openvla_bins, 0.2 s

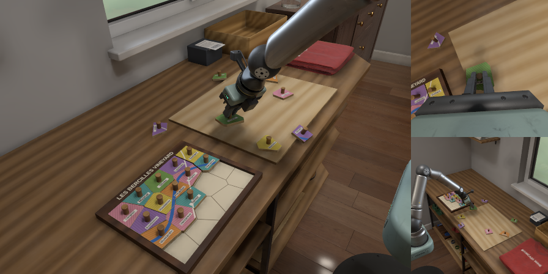R 71 -73 884, -28 43 86, 84 -32 44, 13. Camera 555, -4 -80 -60

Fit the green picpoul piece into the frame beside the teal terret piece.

116 153 96 131 118 120 1
